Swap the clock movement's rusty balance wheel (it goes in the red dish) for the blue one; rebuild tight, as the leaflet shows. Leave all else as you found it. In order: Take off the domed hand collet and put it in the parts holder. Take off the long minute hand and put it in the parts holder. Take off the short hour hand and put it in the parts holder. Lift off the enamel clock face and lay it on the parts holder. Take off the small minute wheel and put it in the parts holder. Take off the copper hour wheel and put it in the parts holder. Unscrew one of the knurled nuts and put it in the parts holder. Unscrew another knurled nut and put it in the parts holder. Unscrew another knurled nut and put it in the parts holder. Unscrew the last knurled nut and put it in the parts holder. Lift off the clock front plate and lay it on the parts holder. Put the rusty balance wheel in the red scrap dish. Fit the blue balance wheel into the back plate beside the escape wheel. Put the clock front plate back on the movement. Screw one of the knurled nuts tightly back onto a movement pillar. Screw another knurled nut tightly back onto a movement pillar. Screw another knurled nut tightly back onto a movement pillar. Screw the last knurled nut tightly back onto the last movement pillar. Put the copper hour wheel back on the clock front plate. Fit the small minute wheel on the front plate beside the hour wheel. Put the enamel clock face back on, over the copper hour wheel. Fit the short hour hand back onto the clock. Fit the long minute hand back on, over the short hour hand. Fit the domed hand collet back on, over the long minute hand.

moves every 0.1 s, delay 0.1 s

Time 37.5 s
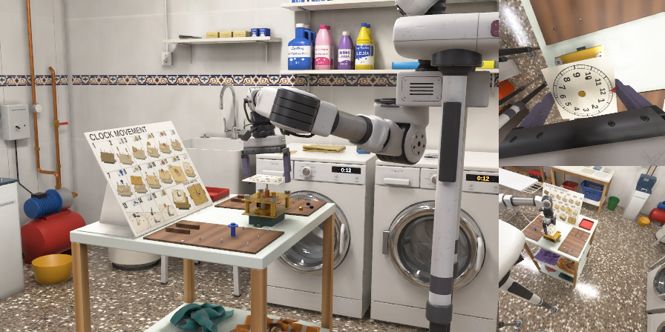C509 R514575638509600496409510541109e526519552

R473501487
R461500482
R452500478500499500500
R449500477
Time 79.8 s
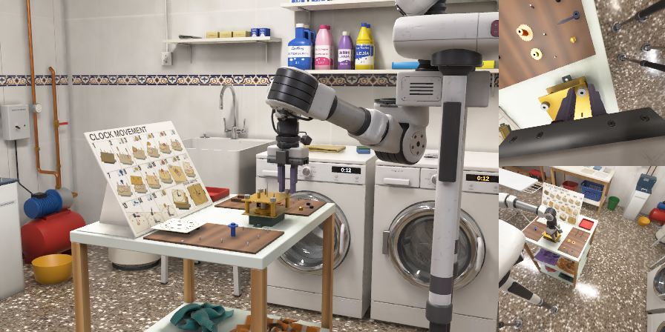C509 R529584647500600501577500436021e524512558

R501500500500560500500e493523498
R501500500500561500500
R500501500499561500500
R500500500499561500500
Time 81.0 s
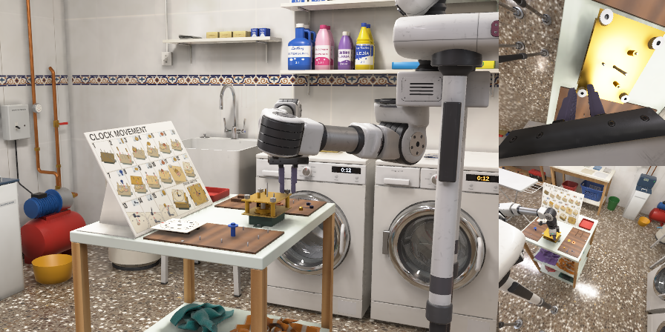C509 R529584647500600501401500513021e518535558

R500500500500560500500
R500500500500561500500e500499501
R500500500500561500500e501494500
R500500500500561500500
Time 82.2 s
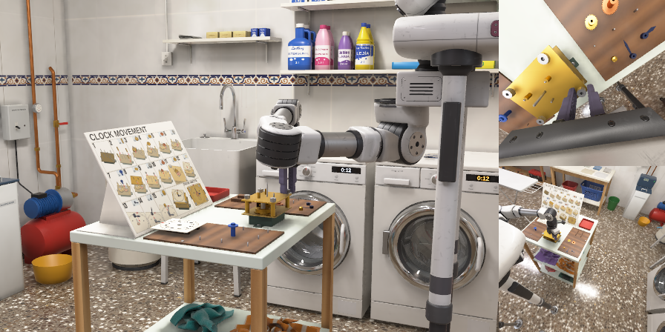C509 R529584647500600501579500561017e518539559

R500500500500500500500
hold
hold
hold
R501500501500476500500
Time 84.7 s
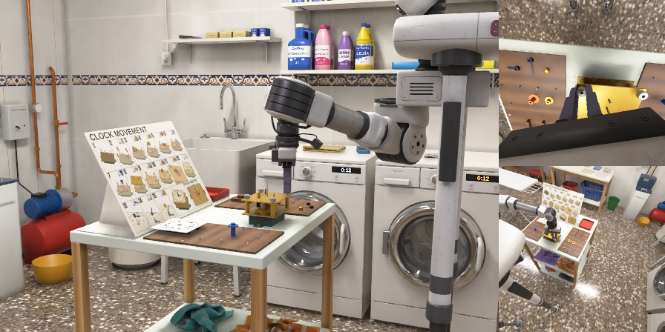C509 R529584647500600501512501401015e524514558

R501499500500439499500
R501499500500440499500
R500498500500443500500e507480503
R500498500500463500500
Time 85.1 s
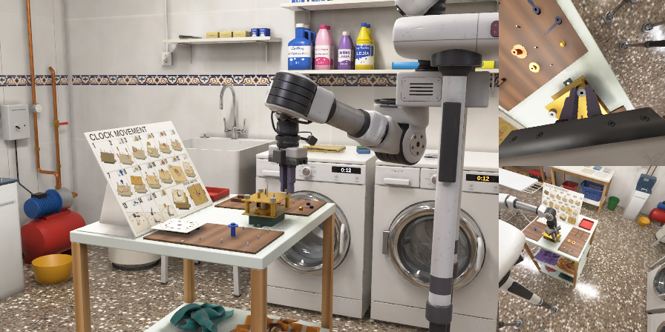C509 R529583647500600500582500443015e526509558

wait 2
R500500500500500500500
hold
R500500500500501500500
R500498500500509500500
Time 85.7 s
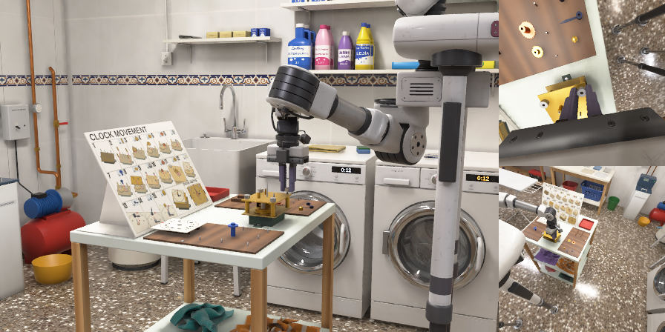C509 R529583647500600500589500454015e526508558

R500496500500518500500
R500495501500531500500
R500497501500542500500
R498499504500547500500
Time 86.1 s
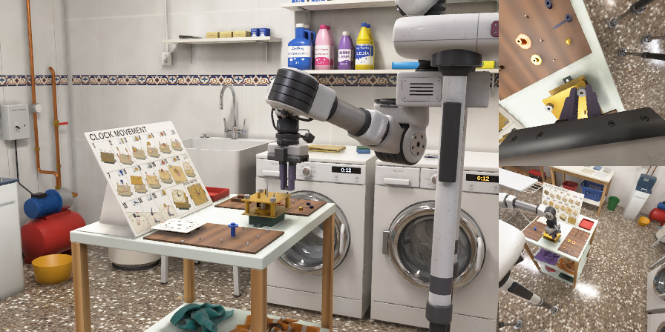C509 R529582647500600500569500428015e525512558

R494500509500548500500
R488500519500548500500e483519517
R482500529500548500500e479519528
R477502537500548501500e478517537
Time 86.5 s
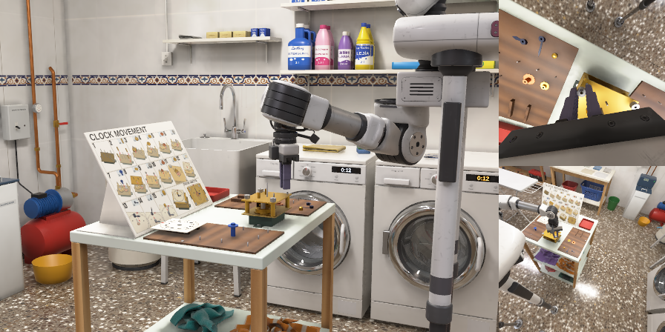C509 R526581653501600500509500400015e518519565

R474506541500548501500e479517541
R474516542500548500500
R475527540500549500500
R480535532501549501500
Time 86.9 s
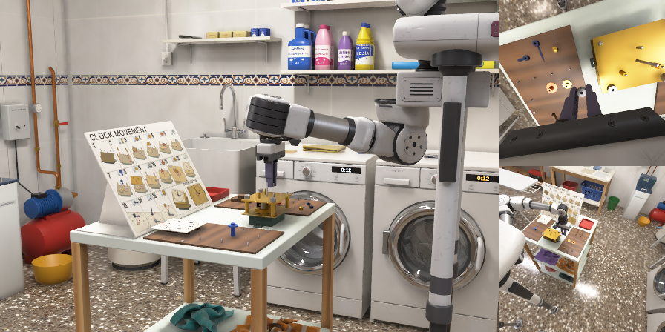C509 R515586669501600500444500417015e510528581

R485537523501548501500
R492529512501548500500
R496520505501546500500
R499511502501538500500
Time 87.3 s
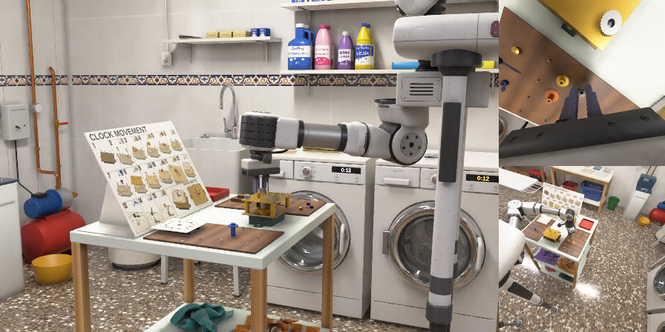C509 R510599677501600500404501472015e507536587

R500507500500527501500
R500503500500514500500
R500501500500505500500
hold
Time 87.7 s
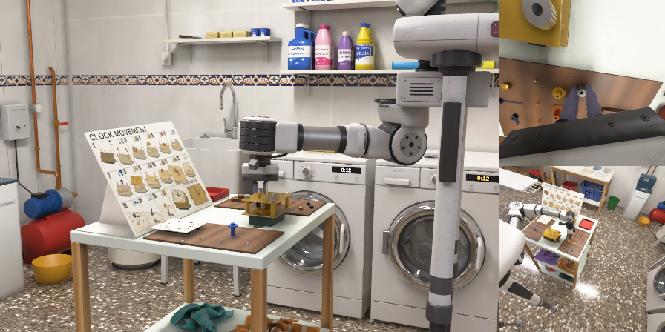C509 R510601678500600501400500504015e507537588

hold
R500500499500500500510
hold
hold
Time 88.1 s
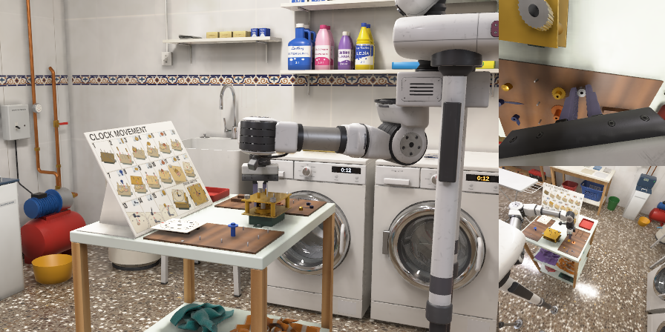C509 R510601678500600501400500504015e507537587

hold
hold
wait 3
R500495501500509500500
R500488500500519500500
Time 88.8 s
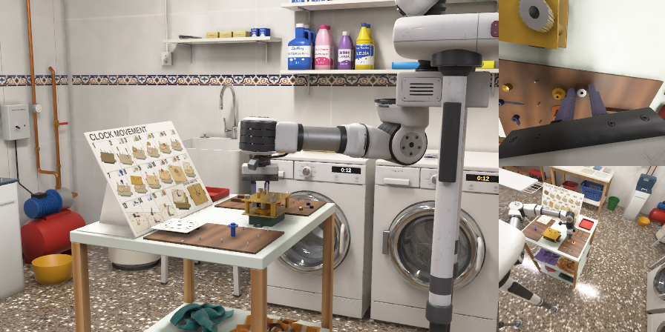C509 R510601678500600501400500505025e507536587

R500474499500532500500
R500462496500542500500e502487496
R500456486500547500500e504488486
R500458473500548500500
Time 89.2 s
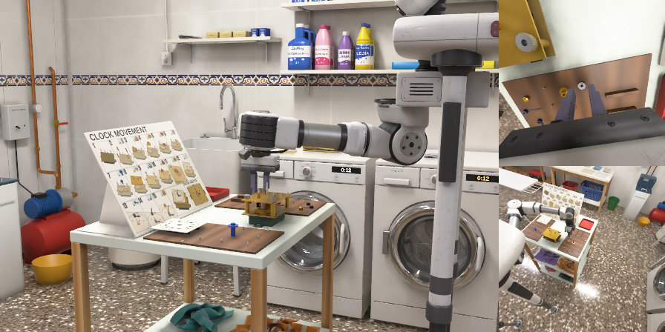C509 R510587675500600501419499559025e508532585

R500471459500548500500
R501485452499548500500
R501495457499549499500
R500499469499549499500
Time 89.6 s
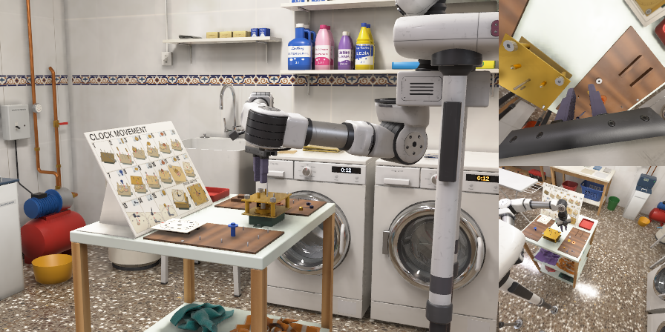C509 R510579660499600501466499594025e514532568

R500501484500549500500e506507485
R500502493500548500500e504496493
R500504498499548500500e501496499
R500507499499548500500
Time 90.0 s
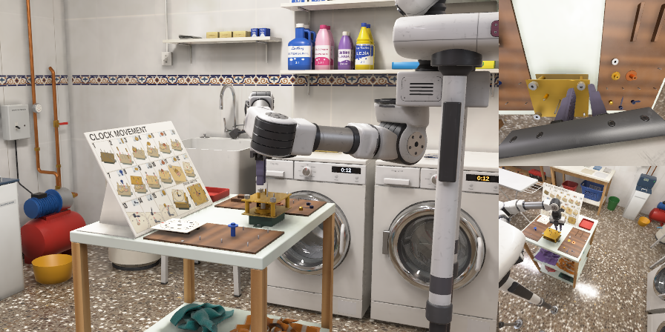C509 R510579654500600501533499594025e516532564

R500511501500548500500
R500513500500547500500
R500511500500538500500
R500507500500527500475
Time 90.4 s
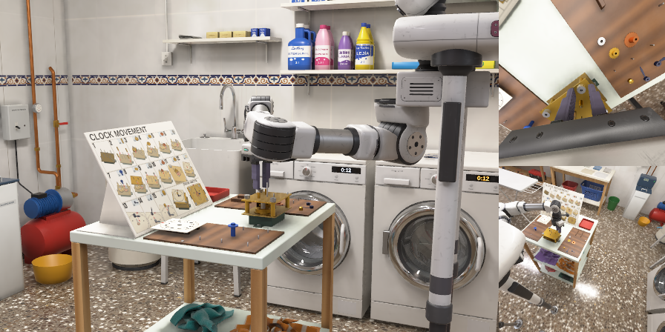C509 R510583654500600501585499553025e515538564

R500504500500514500500
hold
R500500500500501500500
hold
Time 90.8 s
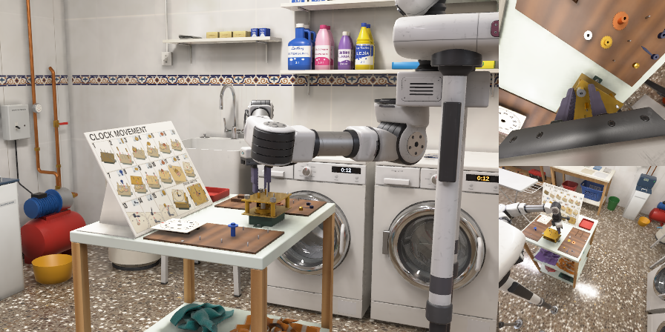C509 R510585654500600501593500538018e515539564

hold
hold
hold
R501499501500476500500
R501499501500452500500
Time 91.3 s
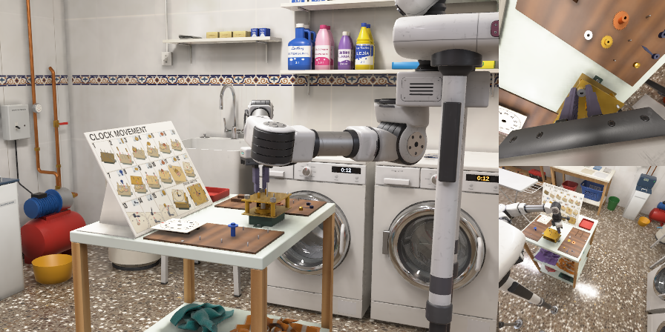C509 R510585654500600501588500547015e515538564

R501499500500440500500
R500499500500439500500
R500499500500439500500
R500499500500439500500
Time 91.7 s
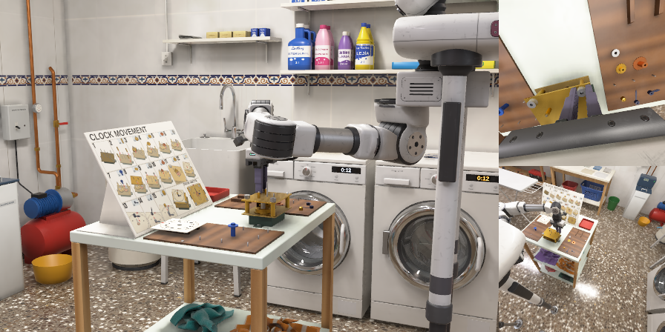C509 R510585654500600501523499597015e515534564

R500499500500439500500
R500499500500439500500e501493500
R500499500500439500500
R500499499500439500500
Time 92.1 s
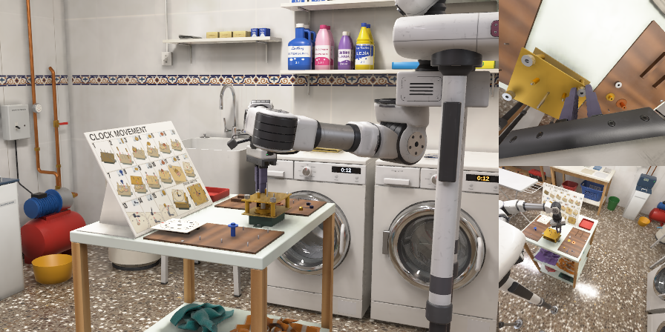C509 R510585654500600501441500581015e516531564

R500499499500439500500
R500499499500439500500
R500499499500440500500
R500499499500440500500
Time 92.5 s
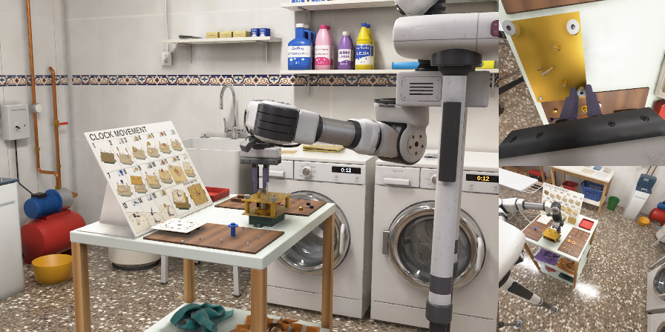C509 R510585654500600501400500508015e517525564

R500499499499439500500
R501499498499439500500
R501499498500439500500
R501499499500440500500
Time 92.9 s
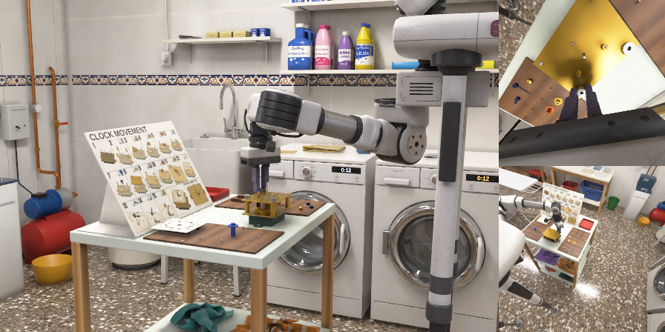C509 R510585654500600501429501430015e519519564

R501499499499440500500
R501499499499439499500e503488502
R501499499500439499500e500501500
R501499499500439500500
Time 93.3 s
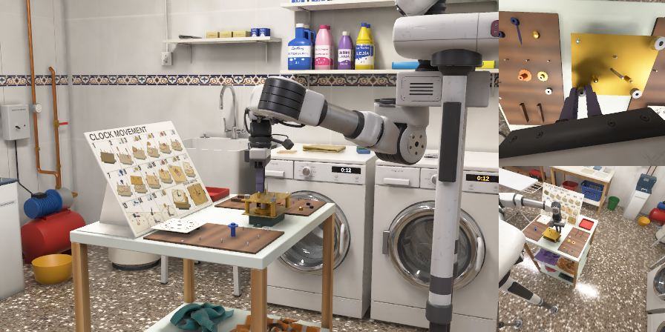C509 R510585654500600501507501400015e520515565

R501499499500440500500e500500501
R501499500500440500500e499504499
R501499500500439500500
R501499500500443500510
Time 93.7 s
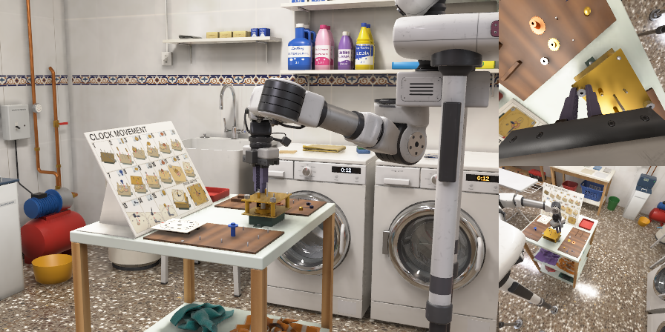C509 R510585654500600500580500440015e520514565

R501499500500463500506
R501499500500489500500
R501499500500522499500e497510498
R500499500500547500500
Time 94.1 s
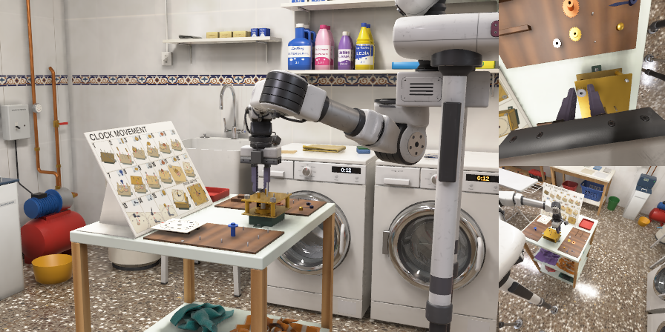C509 R511584654500600500590500457021e520512565

R499500500500559500500
R500500500500562500500
R500500500500562500500
R500500500500562500500e495519499
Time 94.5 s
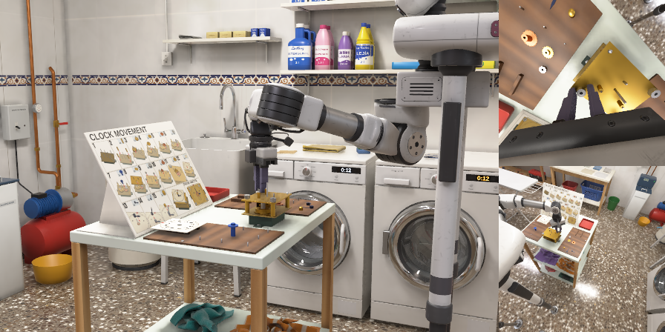C509 R510584654500600501527501404021e519519564

R500501500500562500500
R500501501500563500500
R500500500500563500500
R501500500500562500500
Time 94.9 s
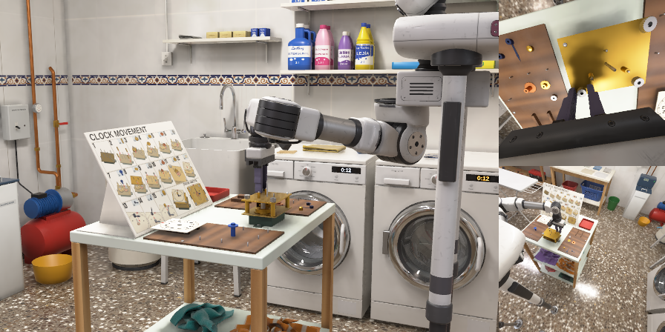C509 R510584654500600500442500418021e517526564

R500500500500562500500
R500500500500562500500e497515502
R500500500500562500500
R500501500500562500500
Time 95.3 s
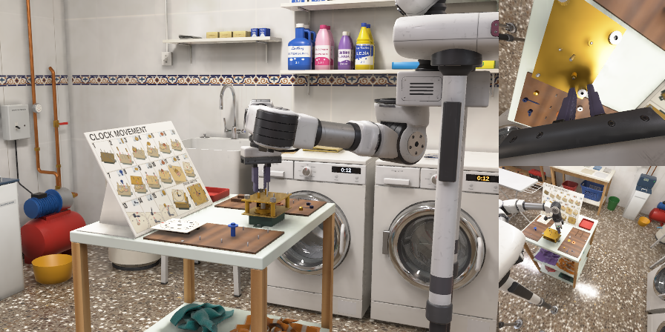C509 R510584654500600501400500492021e516531564

R500500500500562500500
R500500500500562500500
R500500500500562500500
R500500500500562500500
